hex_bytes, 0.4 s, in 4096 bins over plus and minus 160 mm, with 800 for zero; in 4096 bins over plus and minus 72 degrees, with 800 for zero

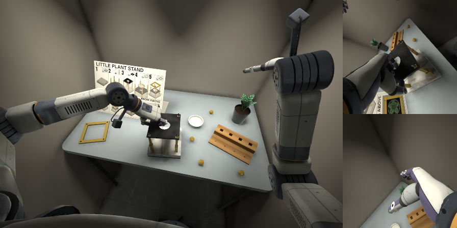R 302 248 421, -20 57 79, 97 0 24, 96, tips 15 -12 123, 21 106 124, 4 106 125, -13 107 122, -28 104 102. L -76 509 384, 4 98 17, -100 3 8, 23, tips 16 -20 107, 16 -73 108, 6 -44 65, -10 -41 58, -19 -36 59. Base. Camera 1480, 0 75 66, 100 0 0

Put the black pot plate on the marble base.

8008008008008008000008008008008008008008008008008008008008008008008448099507EE801803E93800800800800800800800800800800800800800800800800800800
